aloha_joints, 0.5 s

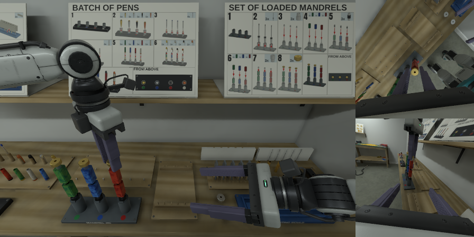R joints 114 52 -143 121 -131 -19 30, 422 -35 1000, 23 91 -34, 97 -24 0, 100. L joints 114 44 -101 103 108 -93 21, 445 203 1054, 0 0 -100, -59 -81 0, 34. Torso joints 375. Base. Head 4 31. Camera 160 6 1367, 85 6 -52, 7 -100 0
[1.998, 0.773, -1.760, 1.794, 1.886, -1.615, 0.365, 0.26, 1.991, 0.909, -2.500, 2.118, -2.280, -0.340, 0.529, 0.78, 0.375, 0.000, 0.000, 0.000, 0.072, 0.542]

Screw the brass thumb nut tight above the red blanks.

[2.076, 0.758, -1.862, 1.791, 1.933, -1.560, 1.494, 0.26, 1.994, 0.909, -2.501, 2.119, -2.280, -0.340, 0.532, 0.78, 0.374, 0.000, 0.000, 0.000, 0.073, 0.542]
